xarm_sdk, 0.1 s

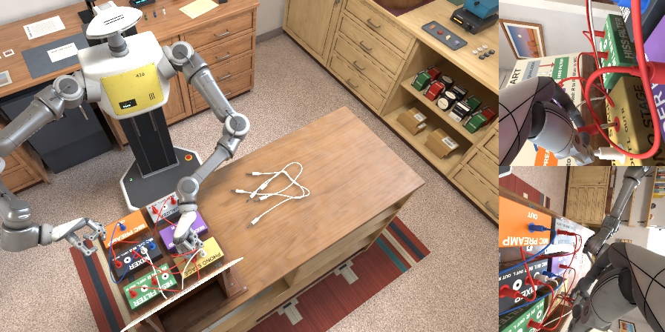R 689 -298 200, 65 48 -59, -59 81 0, 12, tips 16 31 122, 18 71 124, 7 46 80, -11 43 72. L 819 -29 103, 74 21 -64, -46 85 -25, 0, tips 18 -40 122, 19 -63 123, 7 -48 68, -11 -47 60. Base. Camera 1267 -69 1288, -49 26 -83, 45 89 2
right.set_servo_cartesian([689.0, -298.5, 199.8, -179.6, 54.0, -143.4])
right.set_gripper_position(99)
right.move_thumb(16.4, 30.7, 122.4)
right.move_index(17.6, 71.5, 123.9)
right.move_middle(6.6, 46.4, 80.1)
right.move_ring(-11.1, 43.4, 71.6)
left.set_servo_cartesian([818.8, -29.1, 102.7, -158.8, 46.4, -135.6])
left.set_gripper_position(0)
left.move_thumb(17.9, -39.8, 122.0)
left.move_index(18.9, -63.3, 123.3)
left.move_middle(7.1, -48.4, 68.1)
left.move_ring(-11.1, -47.1, 60.2)
base.move(0.0, 0.0, 0.0)

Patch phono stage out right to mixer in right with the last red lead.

right.set_servo_cartesian([689.1, -298.4, 199.8, -179.8, 53.9, -143.5])
right.set_gripper_position(96)
right.move_thumb(15.9, 30.4, 122.3)
right.move_index(17.4, 71.0, 123.9)
right.move_middle(6.6, 46.7, 80.4)
right.move_ring(-11.1, 43.4, 71.2)
left.set_servo_cartesian([818.1, -30.4, 98.8, -159.7, 47.5, -136.2])
left.set_gripper_position(1)
left.move_thumb(18.9, -50.6, 118.1)
left.move_index(20.5, -53.7, 118.9)
left.move_middle(7.1, -48.4, 68.0)
left.move_ring(-11.0, -47.1, 60.2)
